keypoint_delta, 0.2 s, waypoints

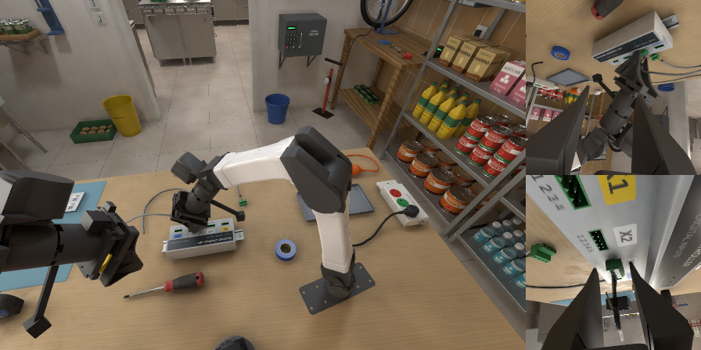R -200 599 390, -58 81 -9, 17 1 -99, 34. L -256 432 207, 42 76 50, -76 -1 65, 50. Camera 648, 0 70 71, 100 0 0

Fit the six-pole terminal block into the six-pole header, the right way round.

R516495500501500500501499500 L500500500500500500500500500
